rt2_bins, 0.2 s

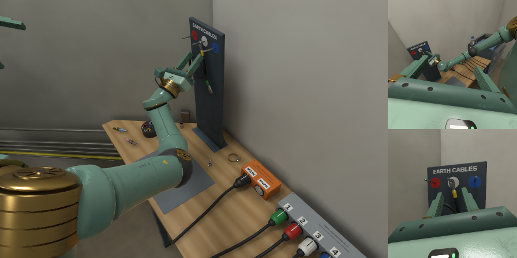R 684 -308 1233, 79 -45 42, -57 -80 20, 44. L 405 82 1404, 5 -98 -19, -93 2 -36, 110. Camera -90 -490 1675, 69 18 -70, 20 -98 -6

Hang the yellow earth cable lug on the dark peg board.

0 110 142 124 128 128 128 153 128 128 128 128 128 128 0
